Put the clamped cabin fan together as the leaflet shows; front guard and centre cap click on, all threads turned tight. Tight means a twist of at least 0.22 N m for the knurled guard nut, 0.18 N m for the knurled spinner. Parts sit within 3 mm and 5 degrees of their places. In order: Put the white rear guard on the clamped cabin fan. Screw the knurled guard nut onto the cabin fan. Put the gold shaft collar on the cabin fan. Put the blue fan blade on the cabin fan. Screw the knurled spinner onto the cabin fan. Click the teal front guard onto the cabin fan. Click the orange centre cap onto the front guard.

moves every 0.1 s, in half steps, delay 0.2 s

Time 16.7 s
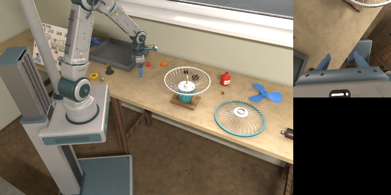C542 R483704537500600501515501401076e438581498

R410514560500430500500
R407514559500430500500
R407512557500430502500e477510529
R407512557500430502500
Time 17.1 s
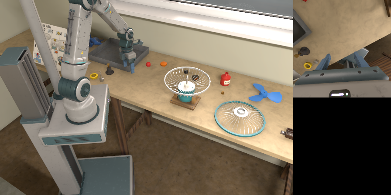C542 R465707551499600501560501420076e434583502

R403514556500432500500
R402514552502432500500
R396514551502430500500
R395514549500430500500
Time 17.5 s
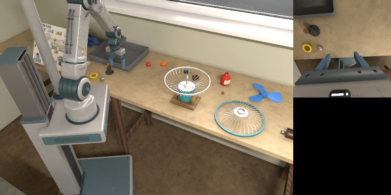C542 R446710563499600500591501458076e430585508

R394518551500434500500
R395524549500436500500
R397534546502440502500
R403548545502444502500
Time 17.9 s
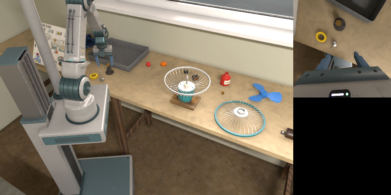C542 R423713575500600499599500510076e423590518

R418568538502448500500
R435584531500454500500
R461584518500466500500
R483570507502480502500
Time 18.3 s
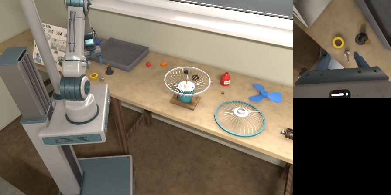C542 R406722583500600500590500544076e419598527

R496544501502492502500
R500520500
R500506500500500500500
R500500500
